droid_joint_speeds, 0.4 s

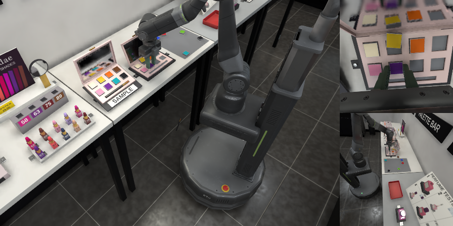R joints -16 26 96 0 58 30, 484 53 886, 1 1 -100, -24 -97 -1, 29. Torso joints 353. Camera -49 921 1708, 28 -58 -77, -89 -45 1

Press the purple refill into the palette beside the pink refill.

[-0.01, -0.03, -0.01, 0.00, 0.03, 0.03, 0.77, 0.000]
